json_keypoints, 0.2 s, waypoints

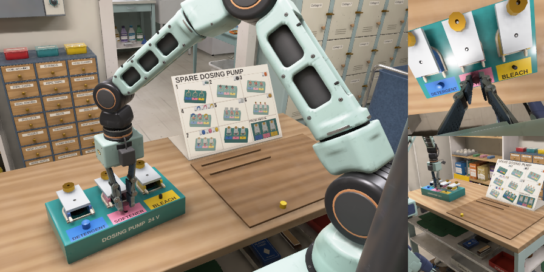R 478 264 97, -1 0 -100, 14 -99 -1, 18. Base. Camera -201 415 635, 78 -42 -46, -46 -89 3
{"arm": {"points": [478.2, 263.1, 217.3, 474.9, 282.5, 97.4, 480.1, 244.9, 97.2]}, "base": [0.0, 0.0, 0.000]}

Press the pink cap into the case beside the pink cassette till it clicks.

{"arm": {"points": [478.0, 262.9, 210.3, 476.3, 273.7, 90.4, 478.8, 253.7, 90.3]}, "base": [0.0, -0.4, 0.000]}
